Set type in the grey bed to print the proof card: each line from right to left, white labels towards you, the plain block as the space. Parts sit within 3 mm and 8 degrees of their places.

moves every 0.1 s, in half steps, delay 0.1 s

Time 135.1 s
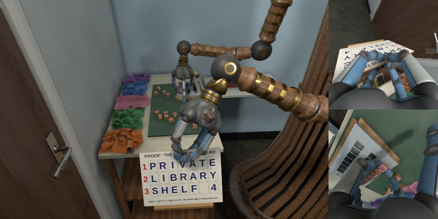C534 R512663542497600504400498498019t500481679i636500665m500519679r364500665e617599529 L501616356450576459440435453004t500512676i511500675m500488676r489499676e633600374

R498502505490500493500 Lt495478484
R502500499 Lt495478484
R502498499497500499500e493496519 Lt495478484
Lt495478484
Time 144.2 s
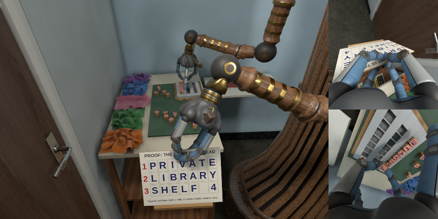C534 R521654570486598513401485506019t500482679i637500665m500520679r362500665e624601519 L502616356450576459440435453004t500512675i511500675m500488676r489499676e633600374

R510506517504494500500 Lt495478484
R505502506502498499500 Lt495478484
Lt495478484
Lt495478484
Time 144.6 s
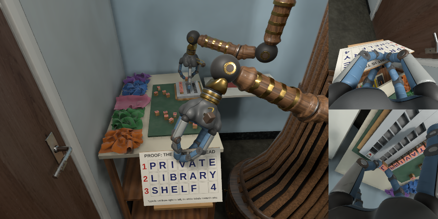C534 R523656575486598515401486498019t500482679i637500665m500520679r362500665e625601519 L501616356450576459440435453004t500512675i511500675m500488676r489499676e633600374

Lt495478484
Lt495478484
Lt495478484
Lt495478484
Lt495478484
Lt495478484
Lt495478484
Lt495478484
Lt495478484
Lt495478484
Lt495478484
R502500499 Lt495478484
R502506499501498502500 Lt495478484
R501514497 Lt495478484
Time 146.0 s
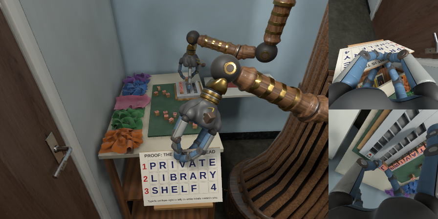C534 R523656575486598515401487498019t500482679i637500665m500520679r362500665e625601519 L501616356450576459440435454004t500512675i511500675m500488676r489499676e633600374

R501518497501498502500 Lt495478484
R502518499 Lt495478484
R503514501 Lt495478484
R503510501 Lt495478484
